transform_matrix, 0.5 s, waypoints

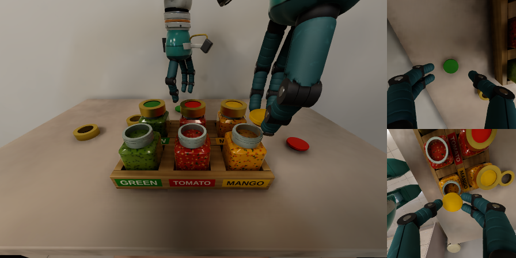R 342 -94 118, 1 -1 -100, 96 -29 1, 34, tips 0 -25 145, 12 26 147, -12 26 147. L 577 35 63, 0 0 -100, -94 34 0, 65, tips 0 41 145, 12 -41 147, -12 -41 147. Base. Head 0 35. Camera 197 0 193, 82 0 -57, 0 -100 0
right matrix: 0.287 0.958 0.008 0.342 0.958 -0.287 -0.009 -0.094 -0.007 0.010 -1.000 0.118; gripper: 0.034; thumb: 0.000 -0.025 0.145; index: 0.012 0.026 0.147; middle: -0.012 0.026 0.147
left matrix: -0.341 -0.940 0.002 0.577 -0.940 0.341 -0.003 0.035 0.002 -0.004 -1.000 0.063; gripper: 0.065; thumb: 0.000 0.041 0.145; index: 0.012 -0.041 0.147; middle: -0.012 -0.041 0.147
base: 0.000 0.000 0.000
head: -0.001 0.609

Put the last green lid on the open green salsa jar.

right matrix: 0.287 0.958 0.008 0.341 0.958 -0.287 -0.009 -0.094 -0.006 0.011 -1.000 0.118; gripper: 0.019; thumb: 0.000 -0.019 0.143; index: 0.012 0.021 0.146; middle: -0.012 0.019 0.146
left matrix: -0.342 -0.940 0.011 0.579 -0.940 0.342 -0.004 0.035 0.000 -0.012 -1.000 0.049; thumb: 0.000 0.042 0.145
